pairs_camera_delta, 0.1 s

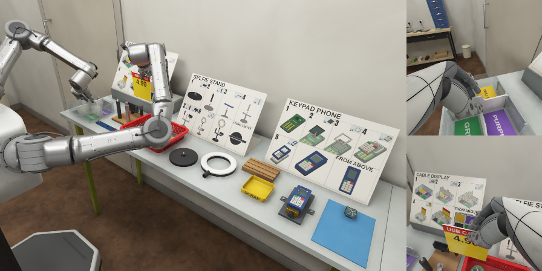R -283 -280 1261, -43 49 76, 61 -46 64, 0, tips 17 42 134, 25 56 135, 7 56 135, -11 47 60. L -630 -201 1462, 16 52 84, 85 36 -39, 21, tips 15 -29 134, 26 -66 136, 7 -66 135, -11 -43 71. Base. Camera 705, 5 -85 -52

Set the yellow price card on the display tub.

R: position x=-31 y=-12 z=+21 rotation rx=+0.0 ry=+0.2 rz=+0.1 thumb thumb_x=-5 thumb_y=+14 thumb_z=-5 index index_x=-2 index_y=-7 index_z=-3 middle middle_x=-1 middle_y=-6 middle_z=-3 ring ring_x=+0 ring_y=-1 ring_z=+0 | L: position x=-11 y=-29 z=-15 rotation rx=-0.3 ry=+1.5 rz=+0.8 grip=-2 thumb thumb_x=+1 thumb_y=-3 thumb_z=+1 index index_x=+0 index_y=-1 index_z=+0 middle middle_x=+0 middle_y=+1 middle_z=+0 ring ring_x=+0 ring_y=+0 ring_z=+0 | base forward=+0 left=+0 turn_left=+0.0
